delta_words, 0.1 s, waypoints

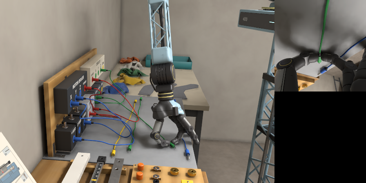R 150 526 996, 15 96 -24, 88 -2 47, 5, tips 0 -17 156, 30 126 156, 0 11 159, -30 100 174. Base. Camera 529, 1 30 95, 100 -4 0

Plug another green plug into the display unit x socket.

R left 3 up 26 away 5 tipnear 1 close 5t500522486i500489509m500466473r500497502 B500500500
